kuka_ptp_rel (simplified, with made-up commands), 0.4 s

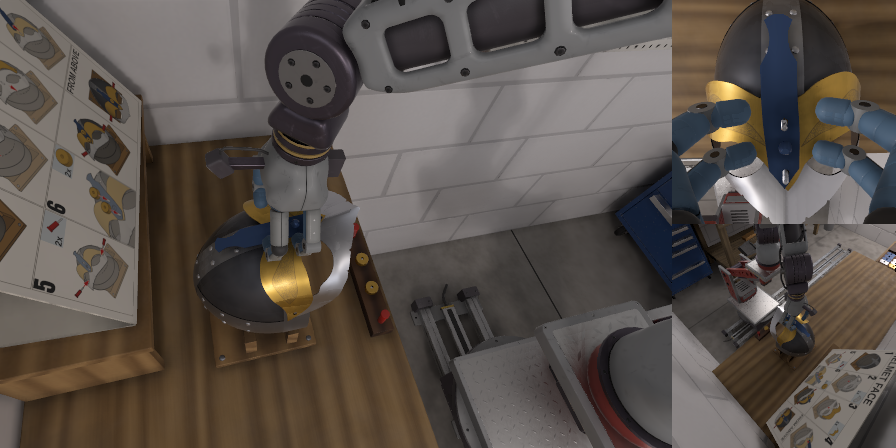R joints 34 27 99 5 49 53, 756 -310 258, 12 -1 -99, 0 -100 1, 44, tips 19 -30 131, 18 30 131, -18 30 131, -18 -30 131. Torso joints 452. Base. Camera 821 -40 702, -26 -49 -83, -95 26 15

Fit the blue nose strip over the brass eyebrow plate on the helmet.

PTP_REL {A1 4.73, A2 -5.14, A3 10.74, A4 17.11, A5 -12.47, A6 -18.40}
GRIP(44.3)
